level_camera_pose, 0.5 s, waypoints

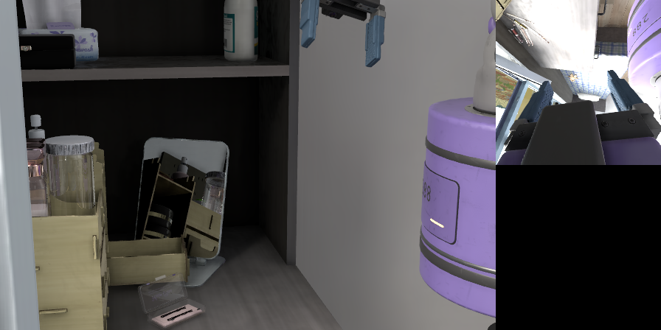R 135 67 1037, -10 80 -59, 93 29 23, 94. Camera 484, 0 23 97, 100 0 0
R534517509490580441593529523094

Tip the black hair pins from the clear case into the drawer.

R501549503516595473585501553094
